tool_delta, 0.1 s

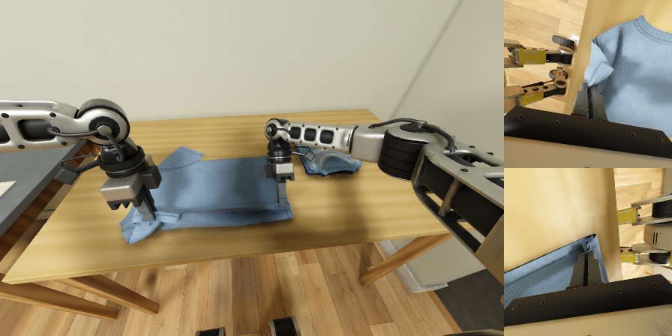R 87 444 306, 6 79 -61, 9 -61 -79, 4. L -225 352 214, 2 98 -18, -16 18 97, 4. Base. Head -7 45. Camera 1252, 0 70 71, 100 0 0

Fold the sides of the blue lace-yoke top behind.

R500500500500500500496 L501486506493498492502 B500500500
